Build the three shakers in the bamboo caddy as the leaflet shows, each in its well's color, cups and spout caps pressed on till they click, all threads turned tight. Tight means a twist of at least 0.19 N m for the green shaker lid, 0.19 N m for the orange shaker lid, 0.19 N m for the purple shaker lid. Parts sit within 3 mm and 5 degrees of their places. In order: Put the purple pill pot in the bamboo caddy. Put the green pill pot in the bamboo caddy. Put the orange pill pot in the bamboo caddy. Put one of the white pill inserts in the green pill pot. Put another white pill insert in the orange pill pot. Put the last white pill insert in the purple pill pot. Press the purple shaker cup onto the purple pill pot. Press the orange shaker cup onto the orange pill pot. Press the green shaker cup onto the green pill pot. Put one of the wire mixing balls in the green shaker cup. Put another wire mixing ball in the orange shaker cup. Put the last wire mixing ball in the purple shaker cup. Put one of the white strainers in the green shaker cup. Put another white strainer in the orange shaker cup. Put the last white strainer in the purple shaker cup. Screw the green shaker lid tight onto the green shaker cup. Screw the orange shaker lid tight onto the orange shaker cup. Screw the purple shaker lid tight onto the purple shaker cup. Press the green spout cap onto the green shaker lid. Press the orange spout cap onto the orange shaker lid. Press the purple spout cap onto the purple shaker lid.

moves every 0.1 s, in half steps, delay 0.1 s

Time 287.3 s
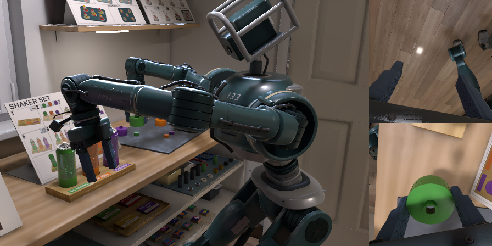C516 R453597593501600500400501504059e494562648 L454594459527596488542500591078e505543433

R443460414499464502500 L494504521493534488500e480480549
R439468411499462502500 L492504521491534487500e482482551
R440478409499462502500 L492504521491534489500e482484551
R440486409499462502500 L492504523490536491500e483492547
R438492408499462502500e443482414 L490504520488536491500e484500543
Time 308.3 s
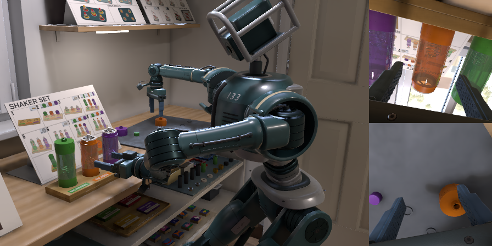C516 R469619700500600499437501578075e531567660 L436616537410500544456500410078e493574451

R516514548502482501500
R506508524502490501500
hold
hold
hold
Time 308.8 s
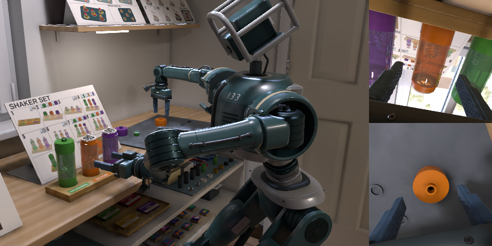C516 R472622709500600499428500570075e528567660 L435616537410500544456500410078e493574451

hold
hold
R498514499
R498532499
R498546499e492512498
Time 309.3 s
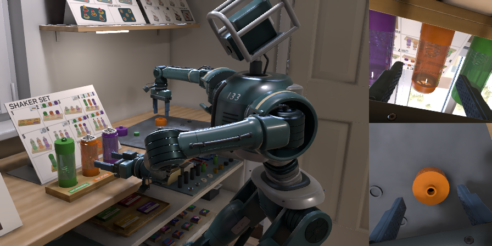C516 R472625709500600500429500570075e528567660 L435616537410500544456500410078e493574451

R500550500
R500544500
R500530500500500500460
R500516500498500499460
R500508500500500500460
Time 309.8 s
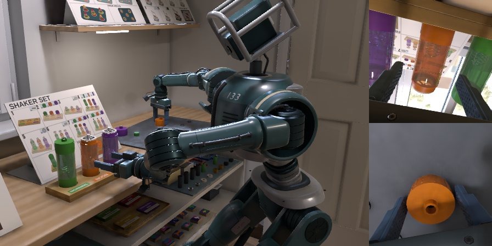C516 R472635709500600499429501570060e526569660 L435616537410500544456500410078e493574451

R500502500500500500460
R500502500500500500490
R500502500500500500490
R500502500500500500490
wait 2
R499484498500498500500 L488500507
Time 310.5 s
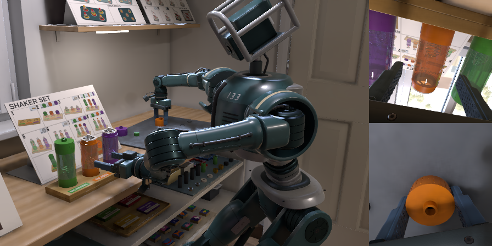C516 R472635709500600499429501570059e526569660 L436616537410500544456500410078e493574451

R495464488502496501500 L473500513
R486452459502486501500 L459500522
R477450425500474500500 L448500525
R472458407500466500500 L444500530
R469464400498464499500 L445502528
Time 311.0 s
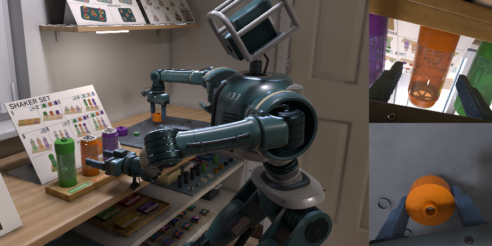C516 R468624696500600500418499557059e534567660 L424616542410499544456500410078e492576457

R468468396499464498500 L454502523498500499500
R468470396499464498500e496504499 L467500516498500499460
R467470395498464499500 L481500509500500500460
R467472395498464499500 L491500504500500500460
R468472396498462499500 L498500501500500500460
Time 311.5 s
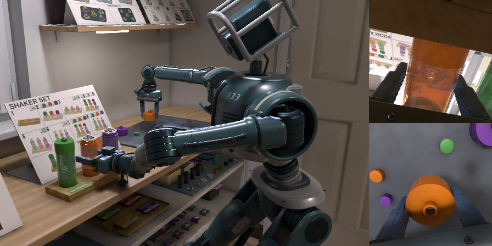C516 R460616672500600501405500531059e534568660 L416616546410500544456500410062e491577462

R468470396498464499500 L500500500500500500460
R468470398498464499500 L500500500500500500490
R468470396498464499500 L500500500500500500490
R468470398498464499500 L500500500500500500490
R468470398500464500500
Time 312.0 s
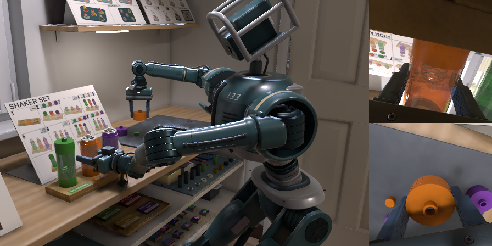C516 R451607642500600500400501494059e522566659 L416616546410500544456500410056e491577463

R468472398500464500500
R468470398498464499500
R468470398498464499500
R468470398500464500500
R468470398500464500500e425486465
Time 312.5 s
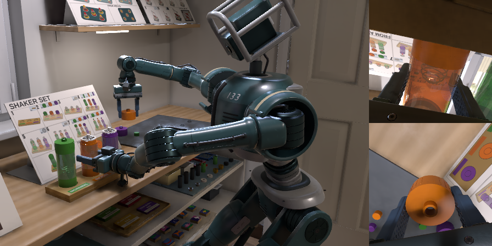C516 R443599614501600501408501462059e503565653 L416616546410500544456500410056e491577463

R468470398498464499500e424482458
R468472398498464499500e424482452
R470474398499464502500e424482444
R468474396499464502500e428478439
R468476396500464500500
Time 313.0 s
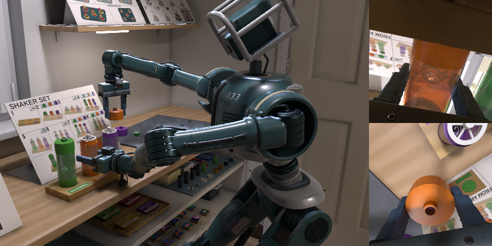C516 R435592587500600501425501433059e483559639 L416616546410500544456500410056e491577463

R467480395498462499500
R467482395498462501500
R468486396499464502500
R468490396500464500500
R468496396500464500500
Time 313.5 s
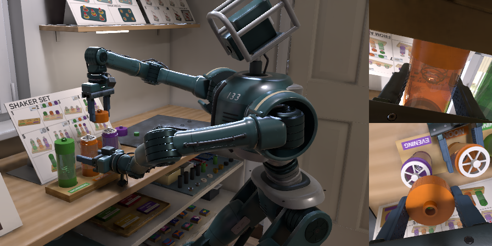C516 R427587559501600500452501412059e467556617 L416616546410500544456500410056e491577463

R470506405499466502500e465492416
R480524438499478502500e481500449
R491534473498490501500
R499526496
R500510500
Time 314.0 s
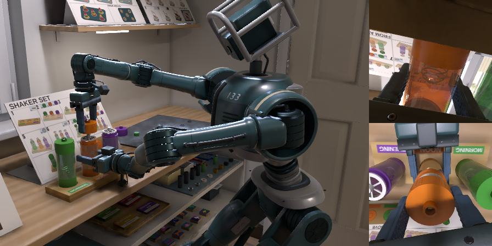C516 R422593545500600500468500405059e462556605 L416616546410500544456500410056e491577463

hold
hold
R499506502
R498512501
R498518501
R499520502
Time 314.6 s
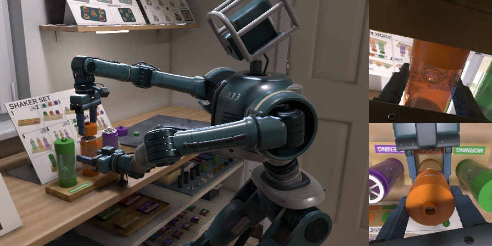C516 R422594545500600500468500405059e462557606 L416616546410500544456500410056e491577463

R502518501
R500512500
R500506500
R500504500
R500508500
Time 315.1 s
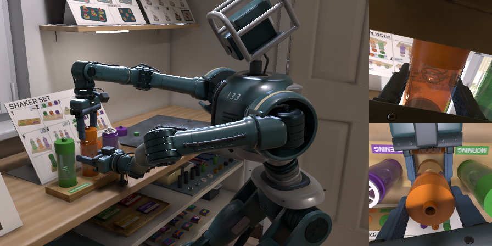C516 R422598545500600500468500405059e462559606 L416616546410500544456500410056e491577463

R500510500
R500508500
hold
hold
R500506500
R500508500500506500500
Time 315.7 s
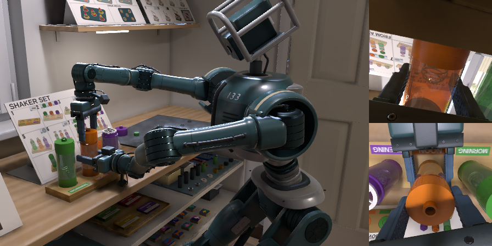C516 R422599545500600500468500405059e462560606 L416616546410500545455499410056e491577463

R500508500500542500500
R499508502500582500500e501496502
R499508502500604500500
R499508502500608500500
R499508502500610500500
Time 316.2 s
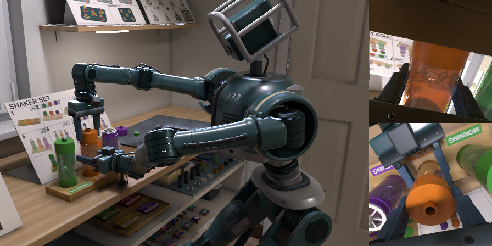C516 R422599545501600500421500439059e462559606 L416616546410499545455499410056e491577463

R500508500500608500500
R500508500500608500500e501494502
R500508500500608500500
R500506500499608502500
R500506500499608502500
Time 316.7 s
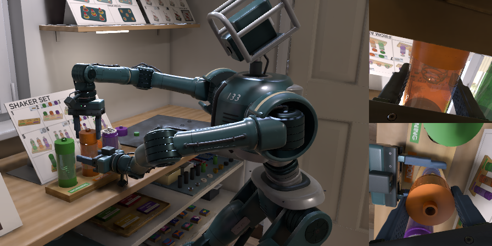C516 R423599545501600500405501531059e462558607 L416616546410499545455499410056e491577463

R500506500500608500500
R500506500502608501500e500496500
R500506500502608501500
R500506500502608501500
R499506502500608500500
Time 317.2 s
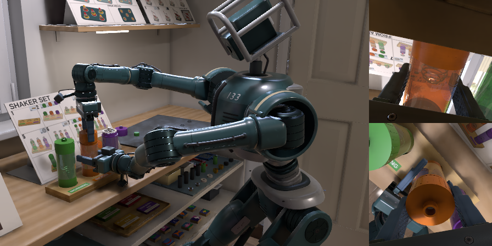C516 R423600545501600500472500596059e462558607 L416616546410499545455500410056e491577463

R498506499502608501500e502492501
R498506499502608501500
R500504500502610501500
R499504502502608501500
R499504502502608501500
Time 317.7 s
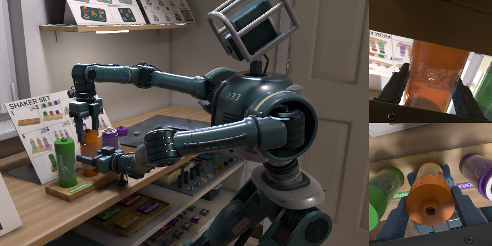C516 R422600545501600500564500577059e462557607 L416616546410499544456500410056e491577463

R498504501502608501500e502492501
R499504502502608501500
R499504502502608501500
R499504502502600501500
R499504502500564500500
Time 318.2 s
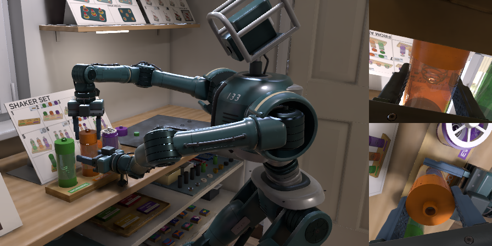C516 R422600545500600500600500490059e463556607 L416616546410500545455500410056e491577463

hold
hold
hold
R500502500502502501513
hold
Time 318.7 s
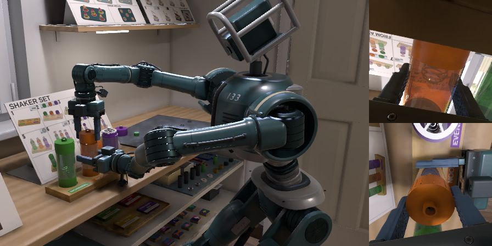C516 R422600545500600500596500471060e463556607 L416616546410500545455500410056e491577463

hold
hold
R500500500500474500500
R500500500500430500500e500498500
R500500500500400500500
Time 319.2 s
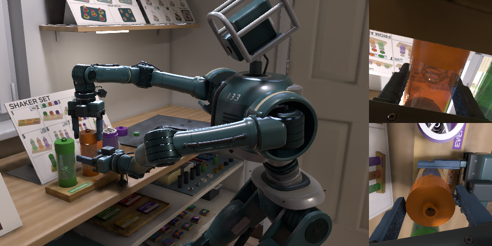C516 R422600545500600500600500494072e463556607 L416616546410500544456500410056e491577463

R500498500500390500500
R500500500501388498500
R502500501501388498500e500500500
R502500501500388500500
R500498500500388500500
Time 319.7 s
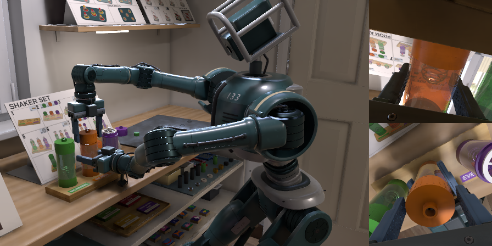C516 R422600545500600500558500581072e462557607 L416616546410500544456500410056e491577463

R500500500500388500500
R500500500500388500500e500498500
R500500500500388500500
R500500500500388500500
R500502500501386498500
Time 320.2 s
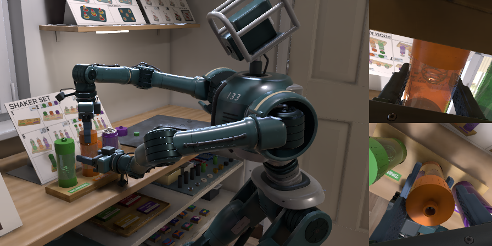C516 R422600545500600500461500592072e462558607 L416616546410500544456500410056e491577463

R499500502500386500500e500498500
R500500500500388500500
R500498500500390500500
R498500499500388500500
R498500501500388500500
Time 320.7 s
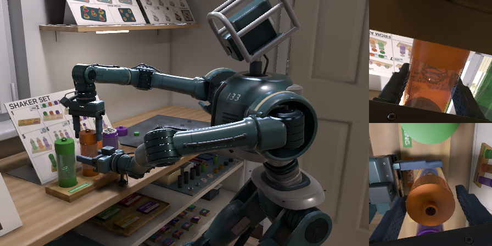C516 R422600545500600500401500513072e462559607 L416616546410500544456500410056e491577463

R500500500500388500500e500498500
R500500500500388500500
R500500500500388500500
R500502500500388500500
R500500500500388500500e500500500
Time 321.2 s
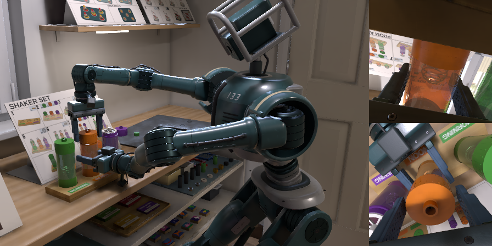C516 R422600545501600500438500422072e462560607 L416616546410500544456500410056e491577463

R500500500500388500500
R498498499500388500500
R499502498500388500500
R501500498500412500460e500500500
R500502500500456500460
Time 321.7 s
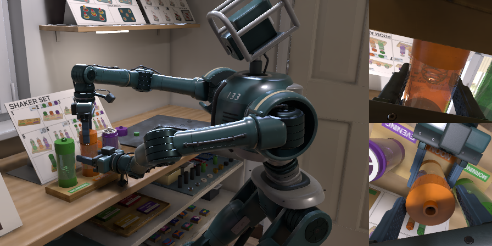C516 R422600545501600500529500404066e462560606 L416616546410500544456500410056e491577463

R500502500500488500460
R500502500500500500460
R500504500500502500490
R500506500500502500490
R499508502500524500490
R499508502500568500500
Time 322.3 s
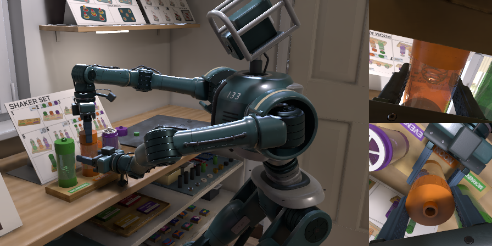C516 R422600545500600500528500404058e462560606 L416616546410500545455500410056e491577463

R499508502500600500500e501498502
R499508502500610500500e501496502
R499506502500610500500e501496502
R499506502500612500500
R500506500500612500500
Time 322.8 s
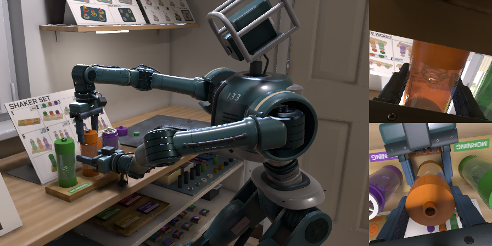C516 R422600545501600500439501421058e462559607 L416616546410499545455499410056e491577463

R500506500500612500500
R500506500500612500500e501496502
R500506500499612502500
R500506500499612502500
R500506500500612500500
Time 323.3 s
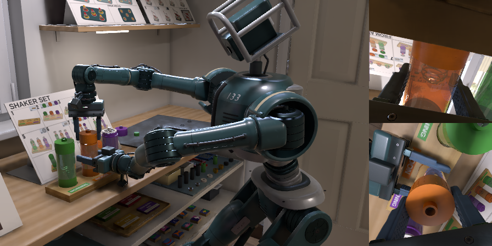C516 R423600545501600500400501509058e462559607 L416616546410499545455499410056e491577463

R498504499500612500500
R500504500500612500500e501496502
R500504500501612502500
R500504500501612502500
R498504499502612501500
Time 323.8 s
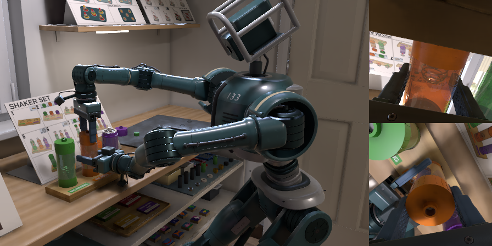C516 R423601545501600500445500584058e462559607 L416616546410499545455500410056e491577463

R498504499502612501500e502492501
R500504500502612501500
R499504502501612502500
R499504502502610501500
R498502501502612501500
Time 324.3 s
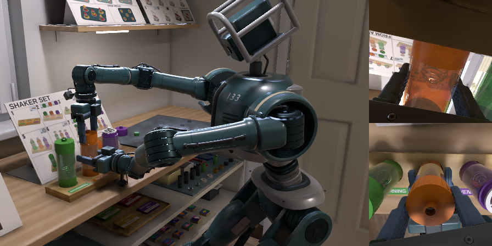C516 R422601545501600500550500587058e462558607 L416616546410499545455500410056e491577463

R500502500502604501500e500496500
R500502500502586501500
R500502500502570501500
R499502502500558500500
R499502502500540500500e500496500
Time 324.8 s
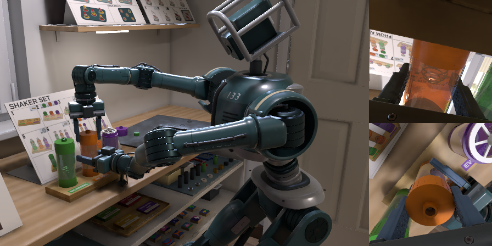C516 R422601545500600500595500530058e462558607 L416616546411500545455500411056e491577463

R499502502500520500500
R498502499
hold
hold
R498502499500508500514 L499500498500492500522
hold
